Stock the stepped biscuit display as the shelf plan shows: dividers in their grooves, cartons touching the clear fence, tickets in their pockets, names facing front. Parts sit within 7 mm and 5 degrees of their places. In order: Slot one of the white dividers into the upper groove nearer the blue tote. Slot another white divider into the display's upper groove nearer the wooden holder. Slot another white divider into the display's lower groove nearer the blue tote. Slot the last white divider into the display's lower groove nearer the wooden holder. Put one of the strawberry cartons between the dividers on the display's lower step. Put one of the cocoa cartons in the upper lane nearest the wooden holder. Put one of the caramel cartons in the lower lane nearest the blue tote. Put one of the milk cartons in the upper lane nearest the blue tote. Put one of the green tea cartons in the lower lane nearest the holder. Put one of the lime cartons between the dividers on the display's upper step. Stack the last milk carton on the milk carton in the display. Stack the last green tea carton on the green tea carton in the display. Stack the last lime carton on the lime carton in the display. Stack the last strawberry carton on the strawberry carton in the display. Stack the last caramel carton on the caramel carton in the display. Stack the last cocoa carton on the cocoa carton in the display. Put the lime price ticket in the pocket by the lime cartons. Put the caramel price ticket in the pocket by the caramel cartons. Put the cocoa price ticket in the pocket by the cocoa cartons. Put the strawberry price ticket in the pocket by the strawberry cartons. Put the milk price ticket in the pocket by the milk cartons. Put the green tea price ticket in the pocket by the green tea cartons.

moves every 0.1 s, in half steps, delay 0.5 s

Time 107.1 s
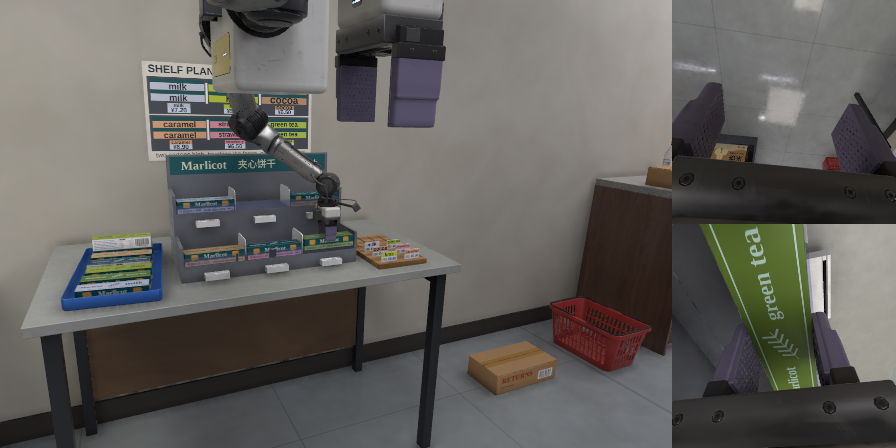C515 R495615622500600500542500409045e430519625 L511507353500600500462500592094e429459362

hold
hold
hold
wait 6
R500484500
R499456499
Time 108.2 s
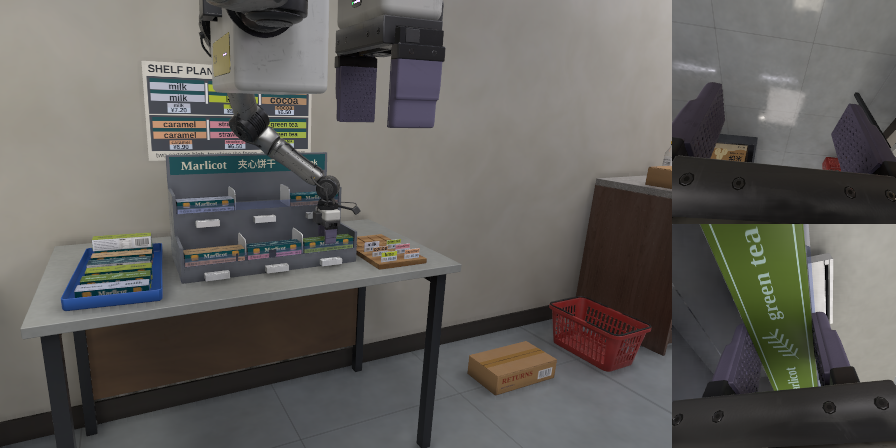C515 R495616622500600500542500409045e431520624 L511508353500600500462500592094e429459362

R483438497
R458436487e448456527
R429446474e433452525
R409460465e429448523
R398474462e430448519
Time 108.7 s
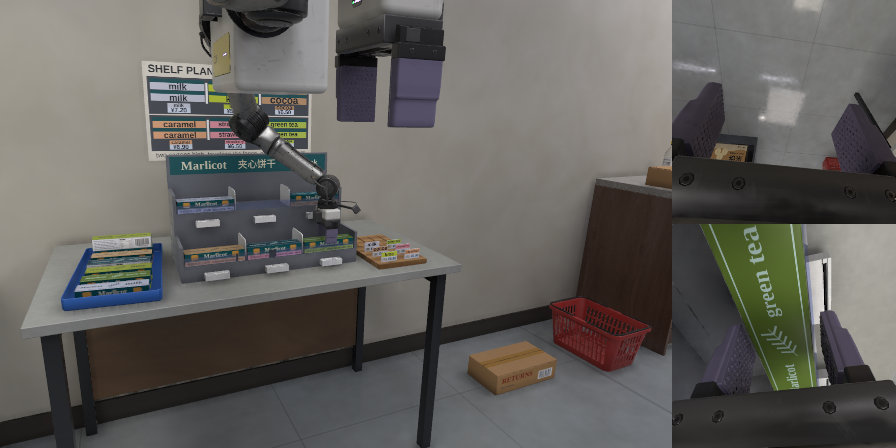C515 R495614622500600500542500409058e431519624 L511507353500600500462500592094e429459362

R394480460e434448515
R394484460e442448511
R392486461e447448508
R392488461500502500500e455448507
R394488460e459450506
